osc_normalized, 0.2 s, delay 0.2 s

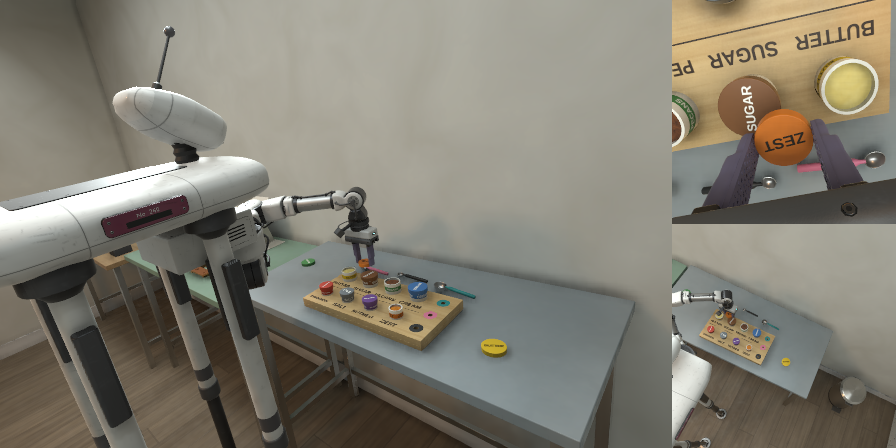R 677 -27 108, 1 0 -100, 0 100 0, 46. Base. Camera -228 -841 649, 67 68 -31, 67 -73 -16

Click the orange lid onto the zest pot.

[-0.161, -0.246, 0.040, 0.012, 0.006, 0.002, 0.36, 0.000, 0.000, 0.000]
